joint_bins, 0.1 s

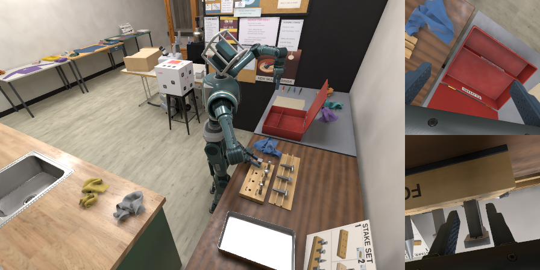R joints 37 64 -116 131 -42 -98 125, 297 -306 58, 85 -31 -43, 34 94 -1, 38. L joints 125 32 -96 99 121 -98 68, 403 107 428, 0 0 -100, 0 100 0, 110. Torso joints 504. Base. Camera 121 -1238 1005, -16 78 -61, 99 14 -7

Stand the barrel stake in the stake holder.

128 129 126 131 128 126 127 87 128 128 128 128 128 128 128 255 128 128 128 128
